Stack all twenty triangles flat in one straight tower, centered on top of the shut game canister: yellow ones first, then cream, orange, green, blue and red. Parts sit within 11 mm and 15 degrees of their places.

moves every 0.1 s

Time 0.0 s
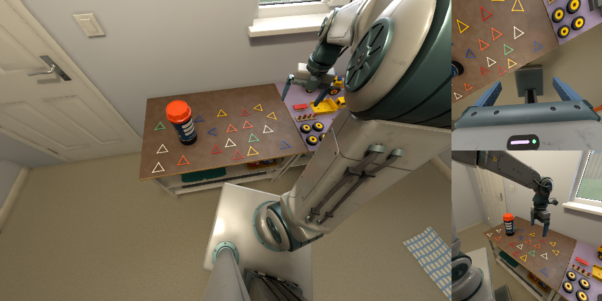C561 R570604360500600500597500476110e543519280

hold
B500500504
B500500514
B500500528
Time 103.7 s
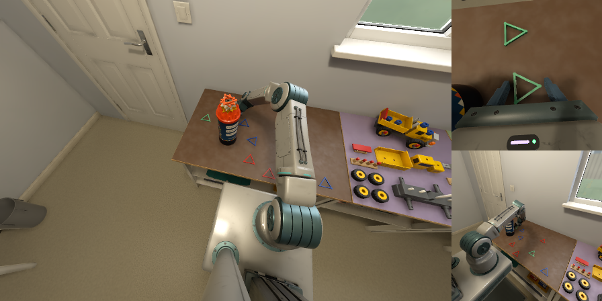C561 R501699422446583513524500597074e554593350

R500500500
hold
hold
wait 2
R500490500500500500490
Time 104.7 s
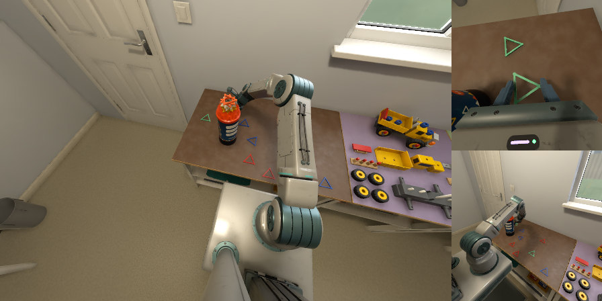C561 R501685425447583517530500595056e554584348

R500447516500510500500
R500444515500511500500
R500445513500511500500
R501444511500511500500
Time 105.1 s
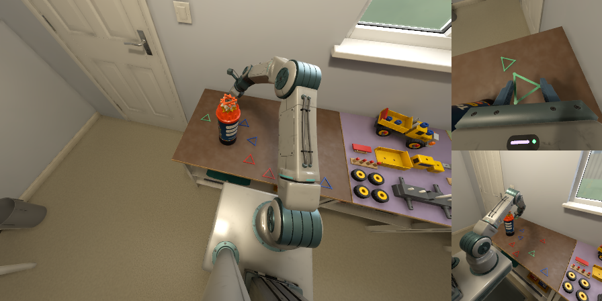C561 R501661431450583525545500589056e550570343

R501443507500511500500e486466482
R501443502500511500500
R500443496500510500500
R501446488500510500500
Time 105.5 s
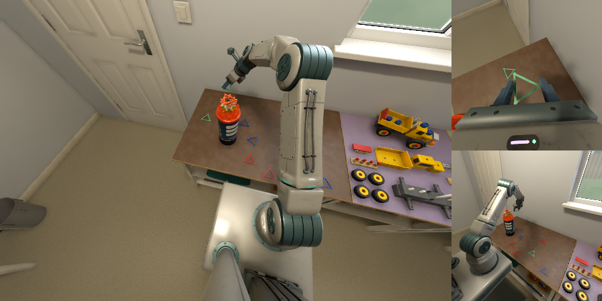C561 R501637431454583533558500581056e545555334

R502449479500511500500
R502456468500511500500
R503463459500511500500
R503473452499510500500
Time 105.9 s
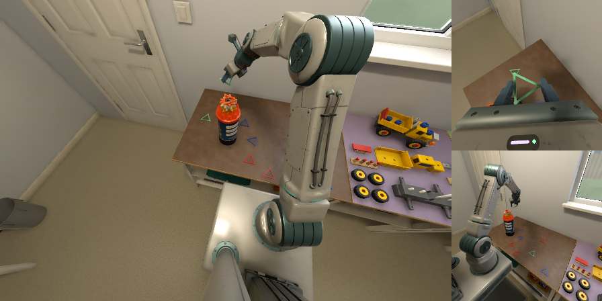C561 R502619416460582540571500570056e543537317

R503482448499510500500
R503490445500511500500
R503494445500511500500
R502498453499509499500
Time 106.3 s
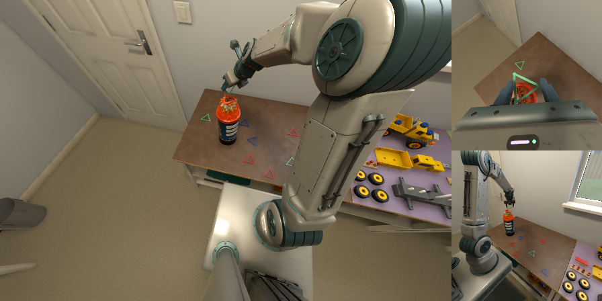C561 R504615394467582546581500558056e542524295

R502501465499506499500
R501502479499504500500
R501501488
R500500495
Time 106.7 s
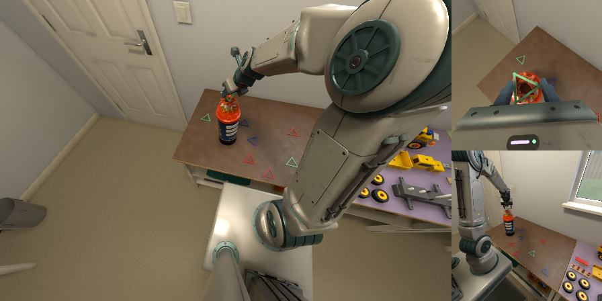C561 R504615385469583547584500554056e541521285

hold
R500500500
hold
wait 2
R500506501
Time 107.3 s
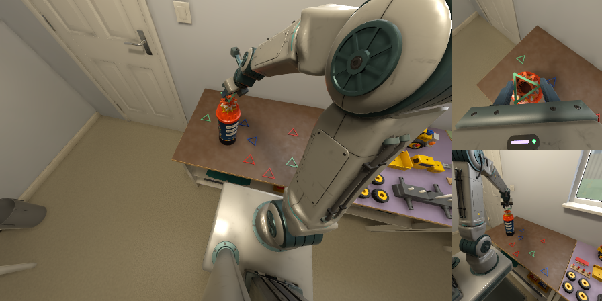C561 R504615385469583547584500554056e541520285

R500512501
R500512501
R500507500500500500517
hold
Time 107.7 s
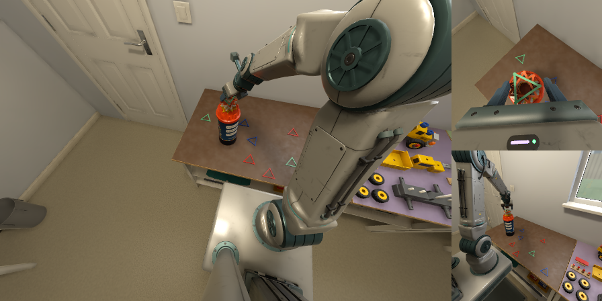C561 R504619385469583547584500554073e541521287

hold
hold
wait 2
R500493500
R498485502500501500500
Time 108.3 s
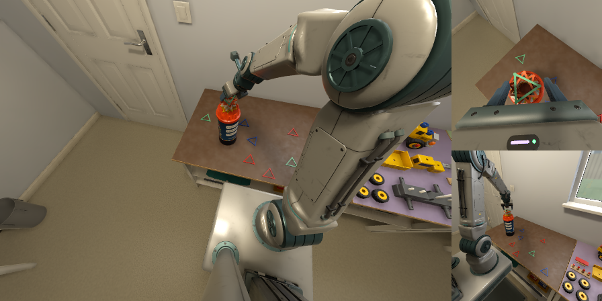C561 R504618385469583547584500554073e541521287

R490481512500506499500
R479483523499511499500
R469489533498515499500
R465495538498518499500
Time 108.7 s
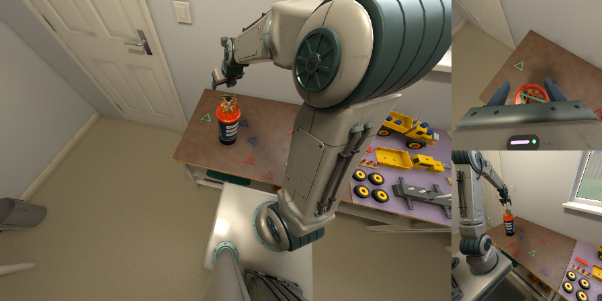C561 R494611396479584549592500539073e534523290

R464506540498520499500e450522530
R464517538497520499500
R468529534497519500500
R474538529498519500500
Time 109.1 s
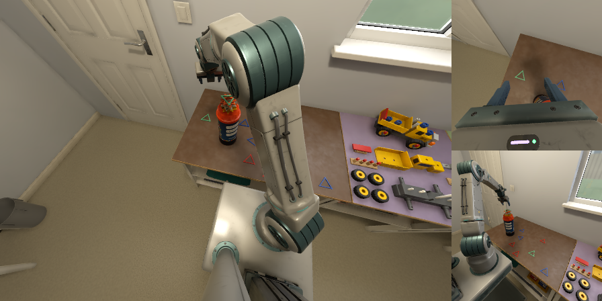C561 R480620411494587549599500512073e513535303

R479545524498520500500
R481549520498520500500
R485552516498519500500
R489554513498519501500
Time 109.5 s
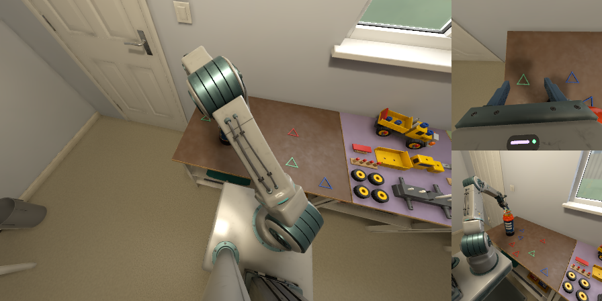C561 R472642419508589546599500484073e496553314

R492555510498519501500
R494556508498519501500
R495556505498519501500
R496556504498519501500
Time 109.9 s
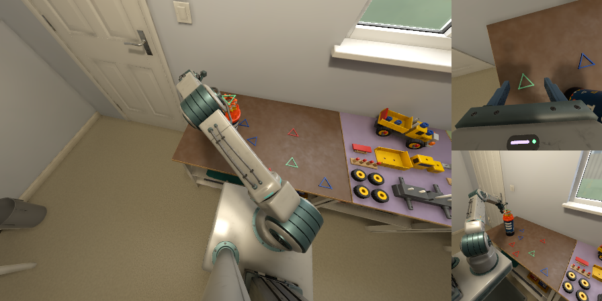C561 R470665422519590539590500456073e486575322

R498557503498519502500
R499556501498518502500
R500546500498516501500
R500535500499512501500
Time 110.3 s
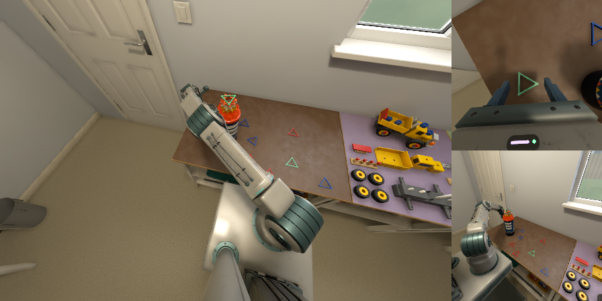C561 R469687423526592530576499435073e484597329

R501522500500507501500
R501512499500504501500
R500504500
R500502500
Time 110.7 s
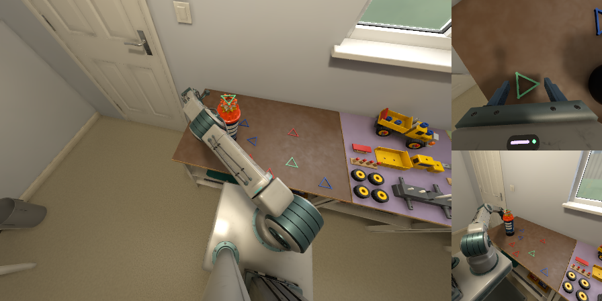C561 R469692423527592529573500431073e485604331

hold
hold
hold
hold
R501511500
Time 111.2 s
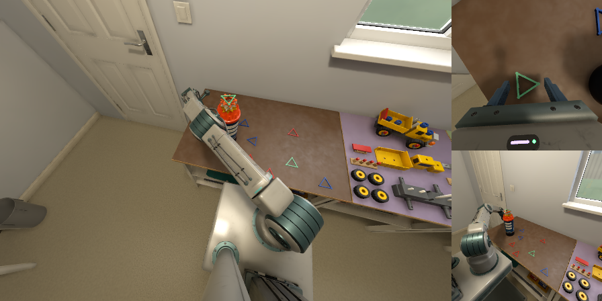C561 R469692423527592529573500431073e485604331

R502521500500501500500
R502520500
R500511500
R500504499
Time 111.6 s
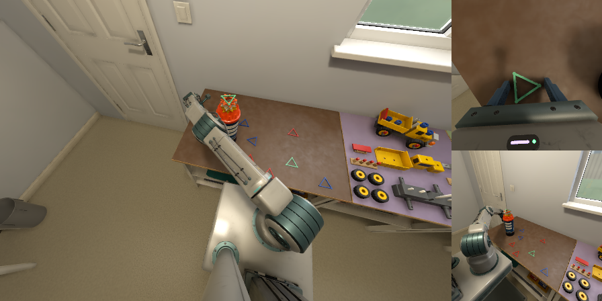C561 R470699423527592528572500431073e486610332

hold
R500500500
R499500500500500500477
R500500500
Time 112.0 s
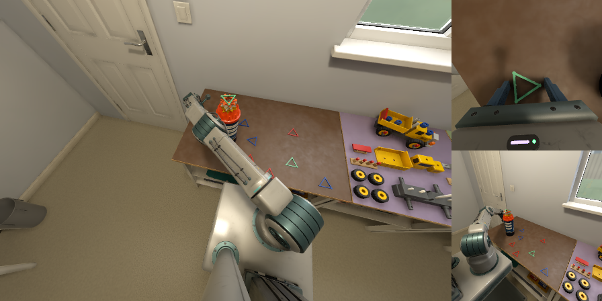C561 R470700422527592528572500431059e486611332

hold
hold
hold
hold
R500490500500500500490
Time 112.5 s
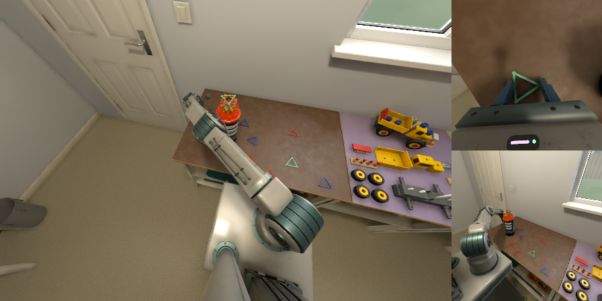C561 R470699422527592528572500431057e486610332

R500479500
R501468499500501500500
R502463497
R503455497500501500500
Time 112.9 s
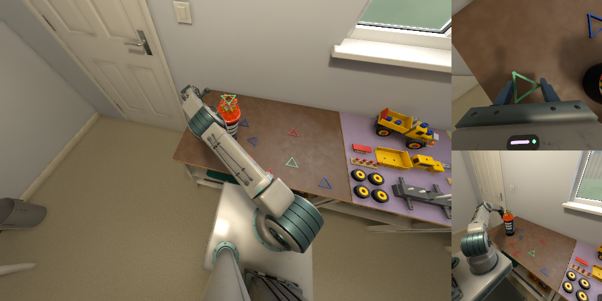C561 R470688422527592528571500430056e484601330

R504450496500501500500
R505448495500502500500
R505448494
R506448494e501467488
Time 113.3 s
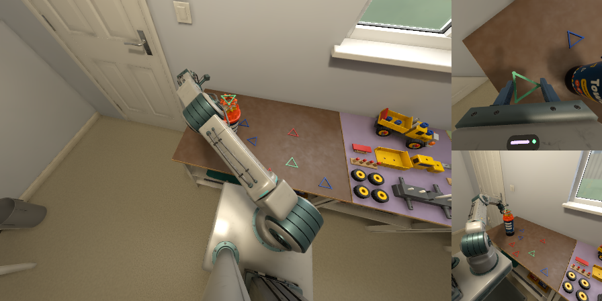C561 R472663420528592528570500429056e485584326

R507448492499502500500
R508448491
R510449490500502500500
R511450488
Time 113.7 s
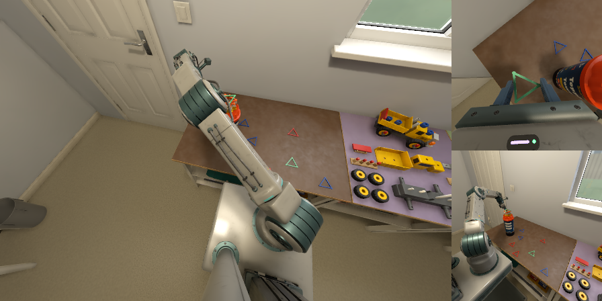C561 R476641416528592527568501427056e487570320

R511451487500501499500
R514452484500502499500
R518454481
R520457477
